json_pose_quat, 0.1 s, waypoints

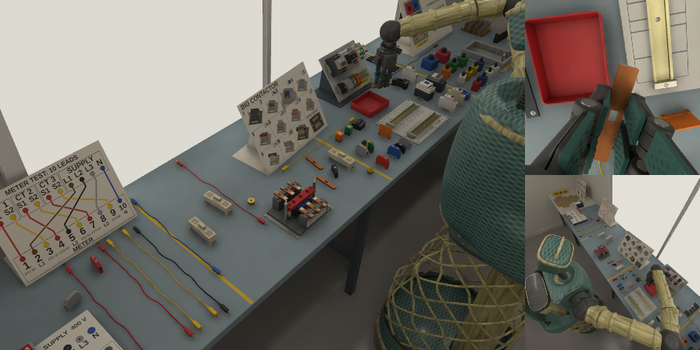R 673 -279 181, 1 -1 -100, -90 43 -1, 16. Base. Camera -260 1376 1298, 52 -53 -67, -71 -70 0
{"arm": {"position": [0.673, -0.279, 0.181], "rotation": [0.000, 0.536, -0.844, 0.006], "gripper": 0.016}, "base": [0.000, 0.000, 0.000]}

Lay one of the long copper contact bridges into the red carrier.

{"arm": {"position": [0.649, -0.181, 0.182], "rotation": [0.000, 0.456, -0.890, -0.001], "gripper": 0.010}}
